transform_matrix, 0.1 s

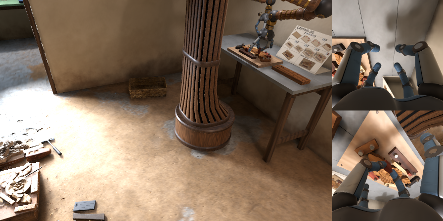R 404 -113 118, 0 18 -98, -1 98 18, 19, tips 0 -18 178, 116 0 176, 0 21 178, -116 0 177. L 687 193 142, 0 0 -100, 70 71 0, 67, tips 0 43 179, 43 0 179, 0 -44 179, -44 0 179. Base. Camera -1059 -1568 808, 31 75 -58, 93 -37 1
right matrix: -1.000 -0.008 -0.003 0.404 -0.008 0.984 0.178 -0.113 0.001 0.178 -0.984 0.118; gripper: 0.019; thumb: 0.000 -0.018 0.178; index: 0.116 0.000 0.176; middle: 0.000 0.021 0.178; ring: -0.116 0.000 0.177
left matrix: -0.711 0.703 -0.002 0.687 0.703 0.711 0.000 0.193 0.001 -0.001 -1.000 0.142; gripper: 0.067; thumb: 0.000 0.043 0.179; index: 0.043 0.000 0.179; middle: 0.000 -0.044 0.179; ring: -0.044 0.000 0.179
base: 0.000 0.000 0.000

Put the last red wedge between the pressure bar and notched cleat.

right matrix: -1.000 -0.007 -0.007 0.391 -0.008 0.976 0.216 -0.070 0.005 0.216 -0.976 0.113; gripper: 0.005; thumb: 0.000 0.003 0.165; index: 0.117 0.000 0.176; middle: 0.000 -0.011 0.157
left matrix: -0.711 0.703 -0.001 0.687 0.703 0.711 0.000 0.193 0.001 -0.001 -1.000 0.142; index: 0.043 0.000 0.178; ring: -0.043 0.000 0.179
